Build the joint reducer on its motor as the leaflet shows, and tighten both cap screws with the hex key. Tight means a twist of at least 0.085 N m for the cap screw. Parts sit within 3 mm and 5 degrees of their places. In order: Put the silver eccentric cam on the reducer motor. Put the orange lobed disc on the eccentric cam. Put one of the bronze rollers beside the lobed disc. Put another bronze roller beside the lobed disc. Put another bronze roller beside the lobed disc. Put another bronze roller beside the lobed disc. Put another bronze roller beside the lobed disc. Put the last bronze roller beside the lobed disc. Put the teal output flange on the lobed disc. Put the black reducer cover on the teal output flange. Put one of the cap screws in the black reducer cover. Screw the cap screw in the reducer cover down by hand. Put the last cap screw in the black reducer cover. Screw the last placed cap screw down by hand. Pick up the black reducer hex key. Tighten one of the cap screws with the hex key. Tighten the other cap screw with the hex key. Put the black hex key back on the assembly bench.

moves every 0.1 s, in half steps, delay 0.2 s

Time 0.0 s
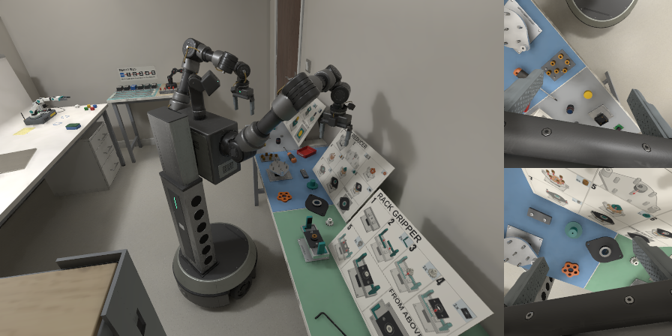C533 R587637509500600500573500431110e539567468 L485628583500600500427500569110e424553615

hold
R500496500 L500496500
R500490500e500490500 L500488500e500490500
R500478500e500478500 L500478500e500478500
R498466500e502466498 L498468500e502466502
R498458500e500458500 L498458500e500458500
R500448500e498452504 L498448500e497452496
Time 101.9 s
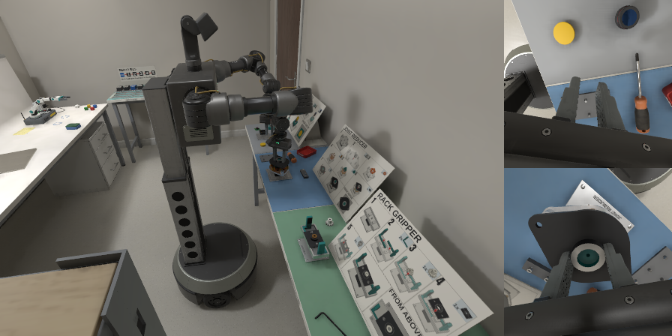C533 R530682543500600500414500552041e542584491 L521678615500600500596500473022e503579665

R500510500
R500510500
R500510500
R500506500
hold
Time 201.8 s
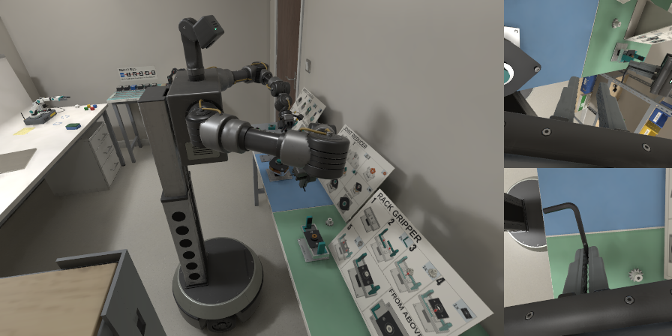C533 R547666469490593535596500527005e542581386 L542650528511571430510429430025e507588631

R492496638537510508500
R491496632534510506500
R494496619532510505500
R495496590526508504500
R498498558517506502500e502532526
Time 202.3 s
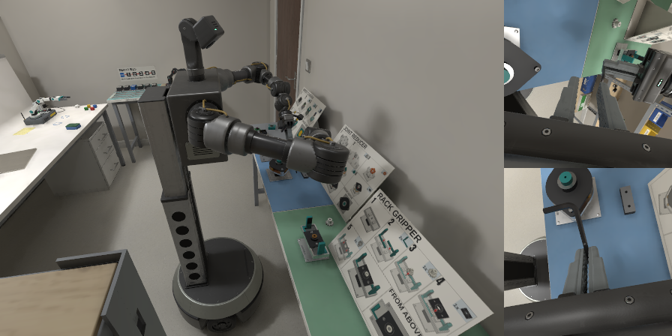C533 R544665506489576564599500517005e548597402 L542650528511571430510429430025e507588632

R499498529510504500500e501512512
hold
hold
R500500500
hold
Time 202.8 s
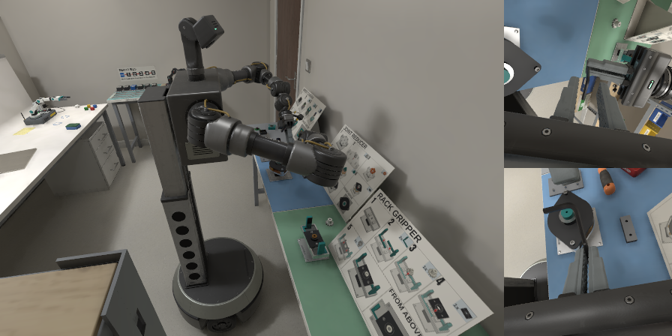C533 R544665514490571570599500514005e549601405 L542650528511571430510429430025e507588632

L501506494
L502518483500500502500
L502526475
L504526472
L505524476
L503522479
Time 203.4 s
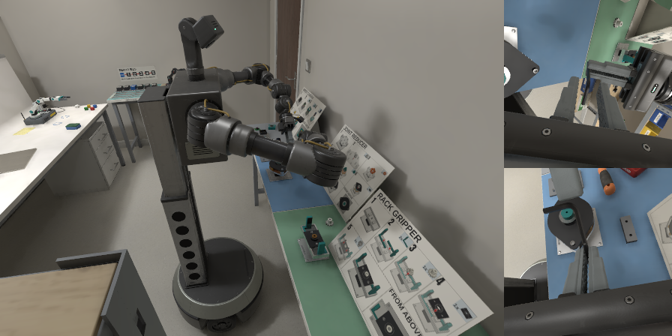C533 R544665514490571570599500514005e549601405 L542653525510571430511429430025e510590629

L501516485
L500506492
hold
hold
L500500500500500500475
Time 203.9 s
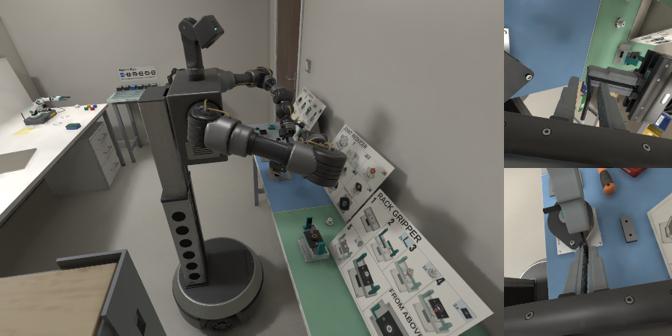C533 R544665514490571570599500514005e549601405 L543658520510571430511429430025e513594625

hold
hold
hold
hold
hold
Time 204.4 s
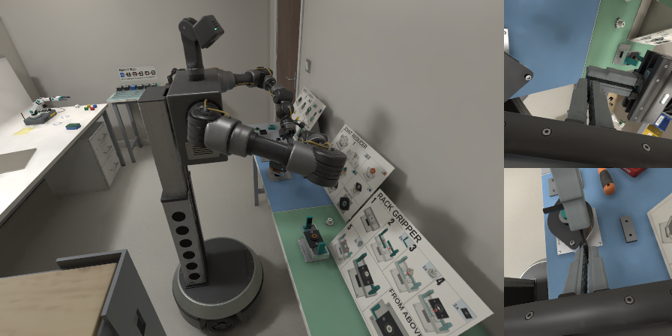C533 R544665514490571570599500514005e549601405 L543657520510571430511429430005e513594625

hold
hold
R500500500500500500518
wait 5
R500492492
R503478479
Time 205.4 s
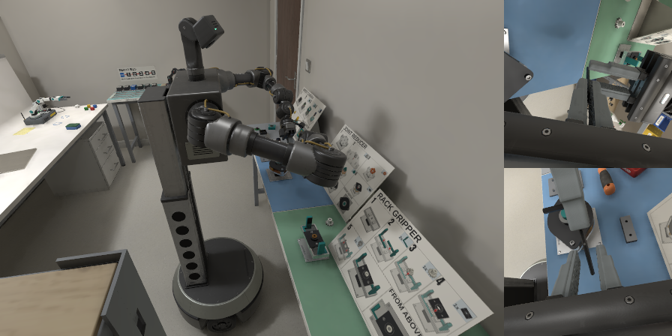C533 R544665514490571570599500514023e549602405 L543657520510571430511429430004e513594625

R506462455
R510450430
R510454405 L499500504502490501500
R510474387 L499500513507474502500
R507494375e437478394 L498500525514450505500
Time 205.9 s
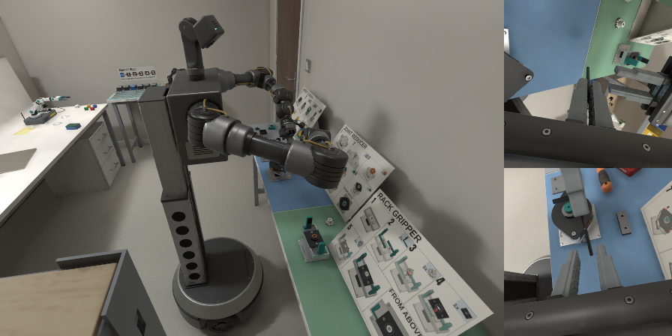C533 R545656504490571570599500514023e546596396 L543658521510571430512429430004e513594625

R508504371e430478398 L493502541523428509500
R507504385e432482414 L490502546524416513500
R507506402 L492500545520418514500
R506504416 L492502543518422516500e568412405
R505504437 L490502546517422519500
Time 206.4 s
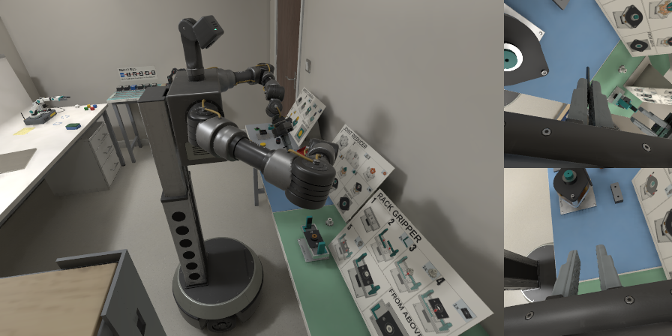C533 R547655473490570570599500514023e530590371 L541658529536581454553442439004e515588623

R504502456 L487500548515418521500
R501502471 L484500551512412524500e542408385
R500502484 L480500554509406527500e524406395
R499500496 L476500555503400530500e507422435
L472500556497396532500
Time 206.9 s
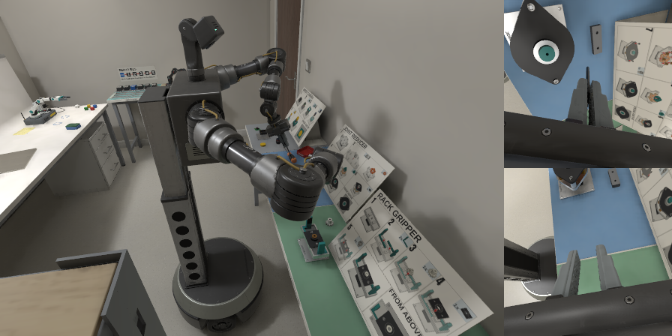C533 R548656460490570570599500514023e521589361 L538658541539592492591460487004e529567598

L470500553491394531500
L471498550486396528500
L473500543481398525500
L477504534478404520500
L481510525481422515500
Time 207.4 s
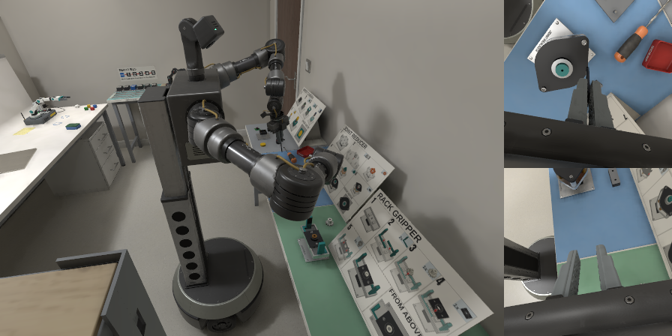C533 R548656460490571570599500514023e520589361 L531658553512599510572485568004e527557596

L488520519487450507500
L491528513493474504500
L495532505
L499526502500498500500
L500514500
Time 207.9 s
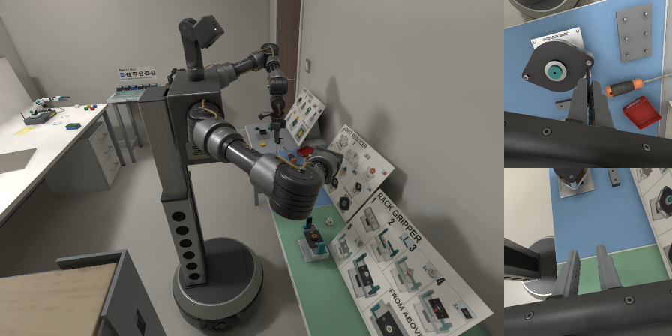C533 R548656460490571570599500514023e520589361 L528663559500600500531500595004e521563611

L500504500
hold
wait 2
L499504502
L499506502
L499508502
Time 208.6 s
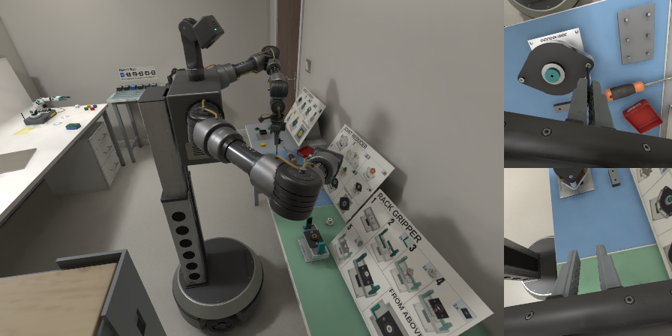C533 R548656460490571570599500514023e520589361 L528665559500600500530500595004e522566611

L500508500
L500508500
L500506500
L500504500
hold
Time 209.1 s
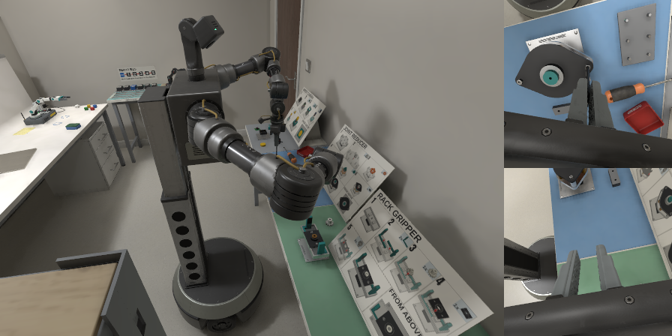C533 R548656460490571570599500514023e521589361 L528667559500600500531500595004e522568612

hold
hold
L502502500500526500500
L502504500500554500500
L502502500500578500500
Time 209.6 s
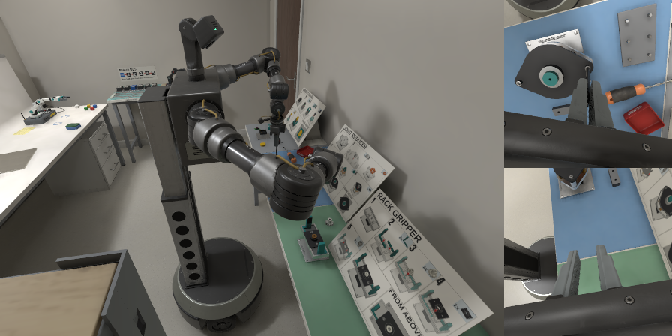C533 R548656460490571570599500514023e521589361 L528668559500600500532500595004e522568611

L500502500500590500500
L500502500500596498500e501494496
L500502500500598498500
L500502500500598500500
L500502500500596500500
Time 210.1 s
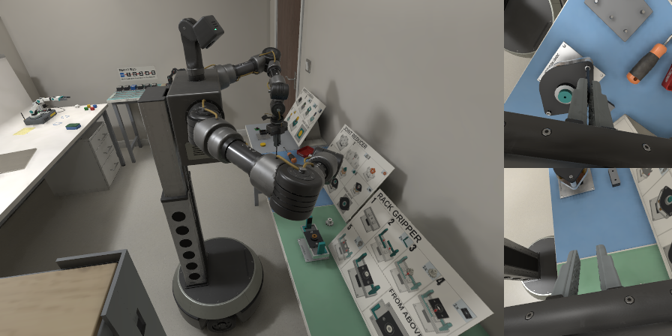C533 R548656460490571570599500514023e521589361 L528668559500600501587500549004e523568611

L500502500500598500500e501496496
L500502500500598500500
L500502500500598500500
L500502500500598500500e500496500
L500502500500598500500
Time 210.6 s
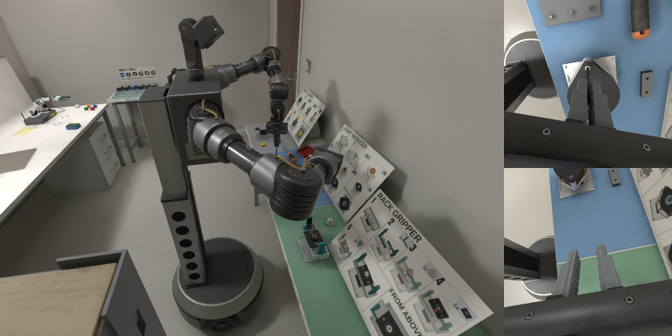C533 R548656460490571570599500514023e521589361 L528668559500600501594500466004e523567610

L500502500500598500500
L500502500500598500500e500496500
L500502500500596500500
L500502500500598500500
L500502500500598500500e500496500
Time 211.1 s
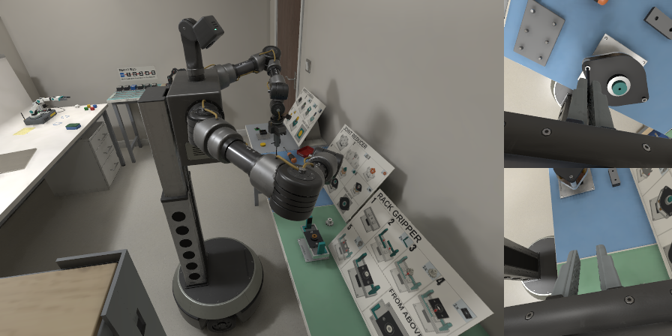C533 R548656460490571570599500514023e520589361 L528668559500600500535500406004e523566610

L500502500500598500500
L500502500500598500500
L500502502500598500500e500496500
L500502502500598500500
L500502502500596500500
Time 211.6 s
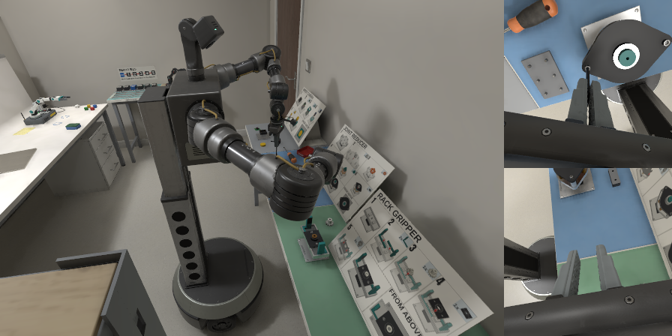C533 R548656460490571570599500514023e520589361 L528668559500600500451500413004e523565610

L500502500500596500500
L500502502500598500500e501494496
L500502502500598500500
L500502502500598500500
L500502500500598500500
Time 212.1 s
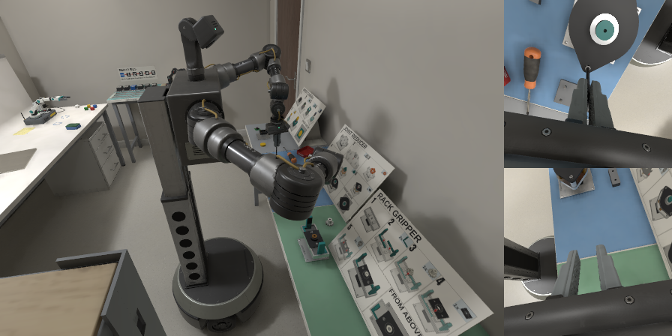C533 R548656460490571570599500514023e521589361 L528668559500600499402500480004e523564610

L500502502500598500500e502494491
L500502502500598500500
L500500500500488500500
hold
hold
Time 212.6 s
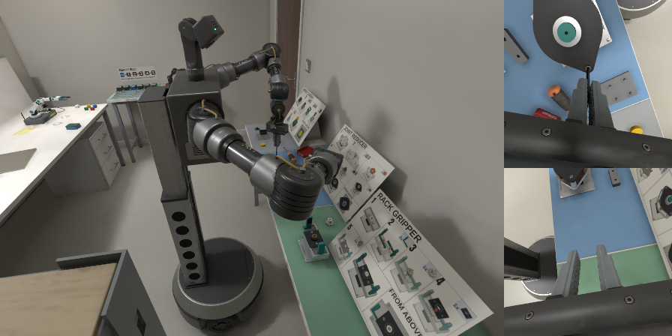C533 R548656460490571570599500514023e521589361 L528668559500600500418500557005e523563609

hold
hold
L500502500500516500500
L500502500500532500500
L500502500500540498500
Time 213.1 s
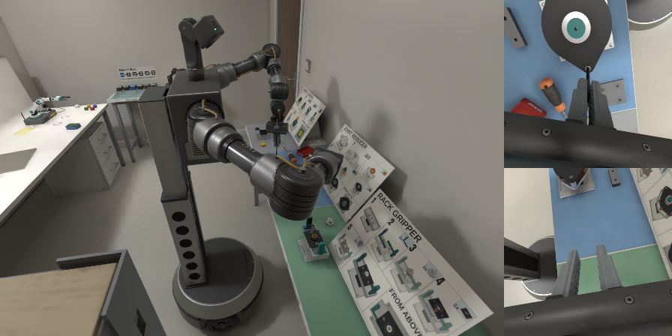C533 R548656460490571570599500514023e521589361 L528668559499600499406500535004e523564609

L500502500500536498500
L500502500500524500500
hold
hold
hold
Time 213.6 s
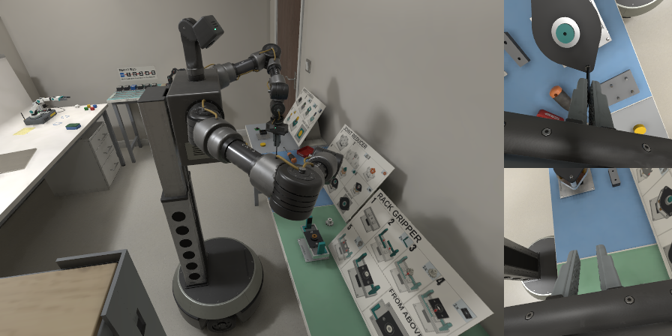C533 R548656460490571570599500514023e521589361 L528668559500600500418500558005e523564609

L500494500500494500500
L500484500500484500500
L501460498500464500500
L501442494502442500500
L499454486502418500500e497460486
L502474481500400500500e503476479
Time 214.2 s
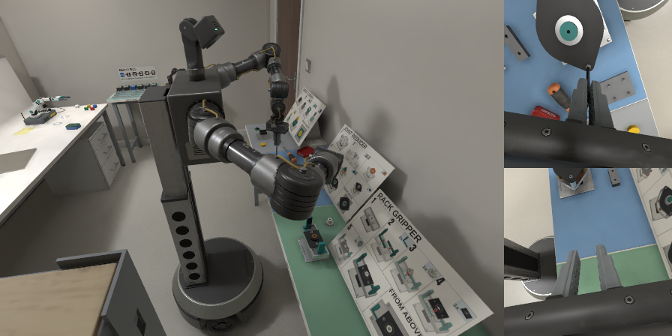C533 R548656460490571570599500514023e521589361 L528665559500600499412500548004e522561609

L505490476500388500500e509492479
L506496476500384500500e511500479
L504498474500384500500e513502476
L504498472500386500500e513502476
L503500470500386498500e514506474
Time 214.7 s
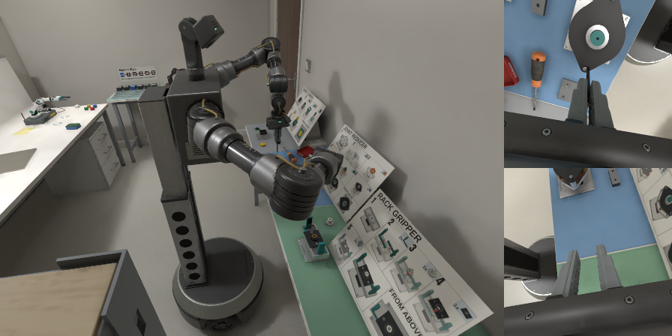C533 R548656460490571570599500514023e521589361 L529658554500600500407500464004e523556605

L503500470500386498500e513504476
L503500470500386500500e513504476
L504500472498386500500e510502475
L503500470500384500500
L503500470500384500500
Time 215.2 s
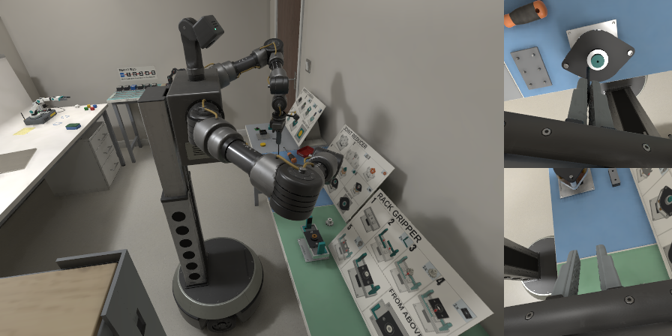C533 R548656460490571570599500514023e521589361 L529658547500600500481500402004e526557599

L505500470500384500500
L506500472500386500500
L504500472500384500500e510504473
L503500470500384500500e509502471
L503498470500384500500e509506471
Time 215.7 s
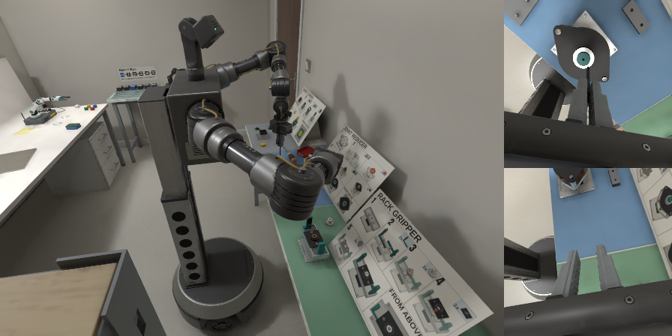C533 R548656460490571570599500514023e521589361 L531658539500600500573500432004e529559592

L503500470500384500500e510510473
L504500472500384500500e509510477
L504502474500386500500e508514475
L503504477500390500500e508516482
L502508481500400500500e507516486
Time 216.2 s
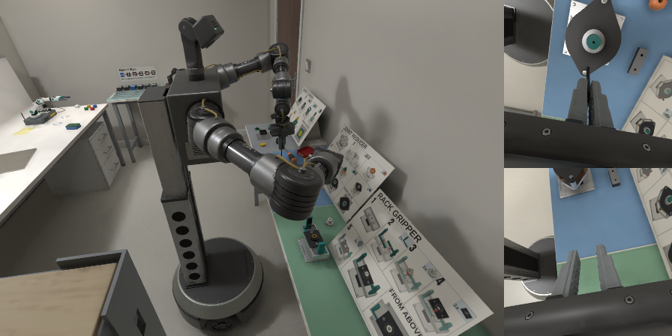C533 R548656460490571570599500514023e521589361 L532658532500600501596500527004e531560585

L502514483500428500500
L503522485500456500500
L502530489500480500500
L501532496
L500522500
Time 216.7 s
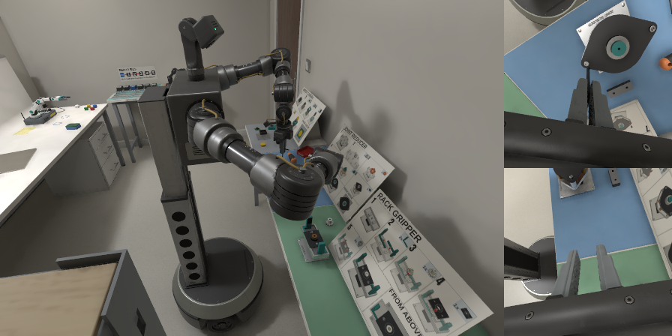C533 R548656460490571570599500514023e521589361 L532661527499600501553500585004e533565581

hold
hold
L498500500
hold
hold
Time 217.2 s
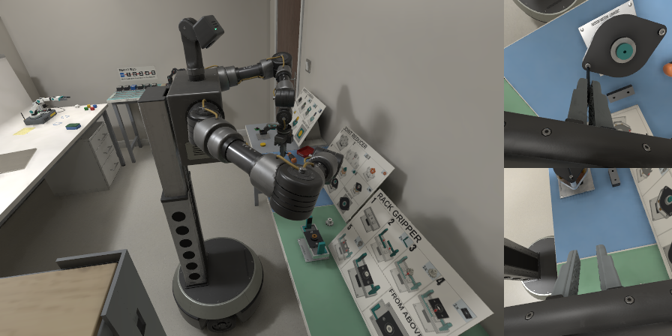C533 R548656460490571570599500514023e521589361 L533666526499600501551500586004e534569580

hold
L498504500
L498508500498498500500
L500512500
L500510502
L500506502
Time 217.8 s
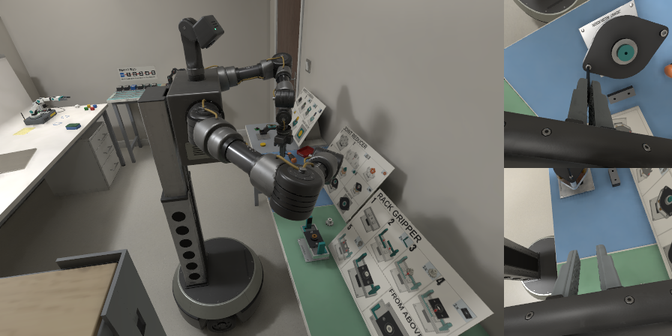C533 R548656460490571570599500514023e521589361 L532667526499600500550500587004e534570580

L500504500
hold
hold
hold
L500502500500528498500
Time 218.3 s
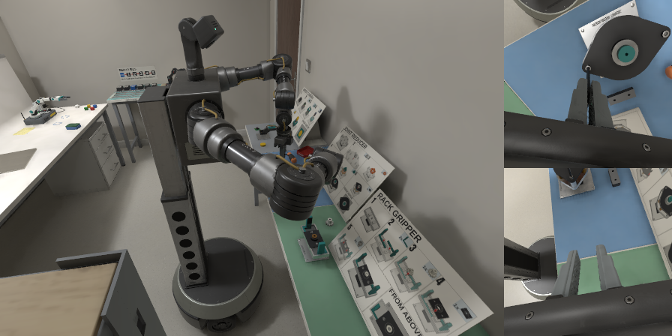C533 R548656460490571570599500514023e521589361 L532668526499600500550500587004e534571581

L500502500500556498500
L500502500500580500500e500488492
L502502500500590500500
L500502500500596500500
L500502500500598500500
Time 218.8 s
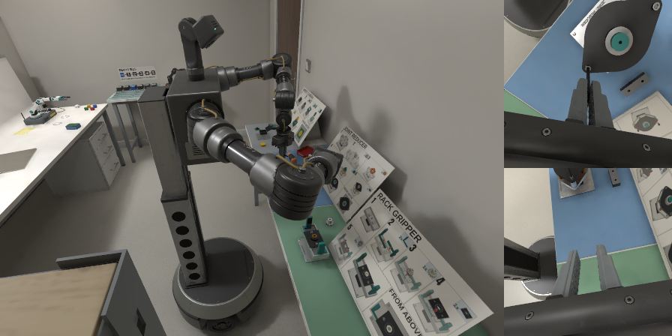C533 R548656460490571570599500514023e521589361 L532668526499600500581500559004e534570580

L500502500500598500500e500486490
L500502500500598500500
L500502500500598498500
L500502500500598500500e499490488
L500502500500598500500
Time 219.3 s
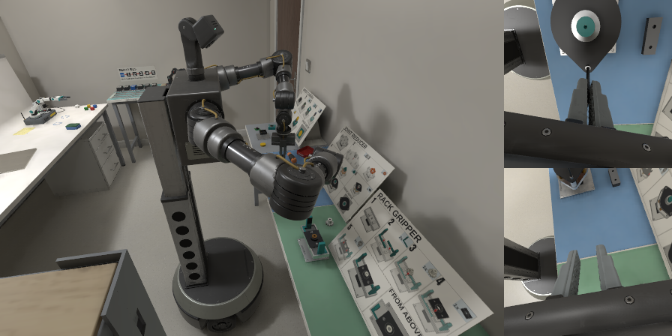C533 R548656460490571570599500514023e521589361 L532668526500600501597501477004e534567578

L500502500500598500500
L500502500500596498500e498486492
L500502500500598500500
L500502500500596500500
L500502500500598500500e499490488
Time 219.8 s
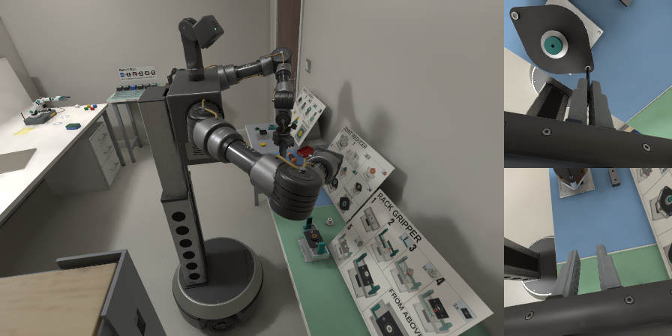C533 R548656460490571570599500514023e521589361 L532668526500600500546500411004e534564576

L500502500500598498500
L500502500500596498500
L502502500500598500500e498488492
L502502501500598500500
L502502500500596500500
